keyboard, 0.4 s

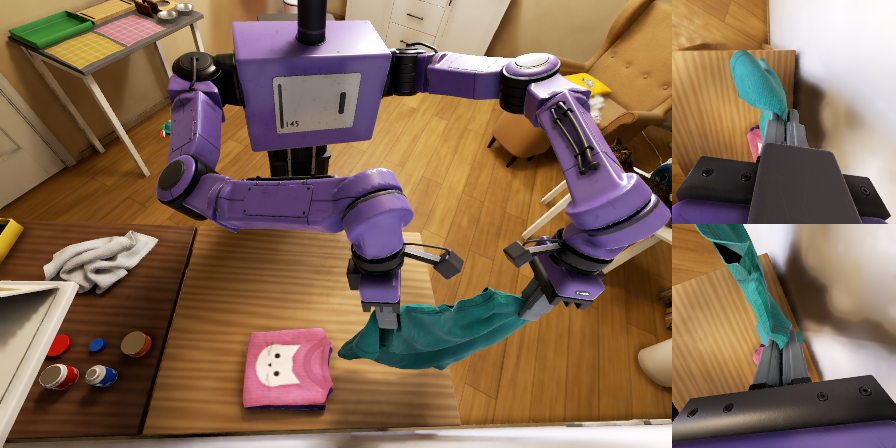R 126 463 145, 27 90 -33, -21 -28 -94, 7. L 367 462 164, 1 96 -26, -14 -26 -95, 6. Base. Camera 883, 8 82 56, 100 -10 0

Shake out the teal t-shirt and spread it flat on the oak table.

R> a2 f43 w22 k1 q2 j1 L> a3 f43 w26 k1 q1 x1
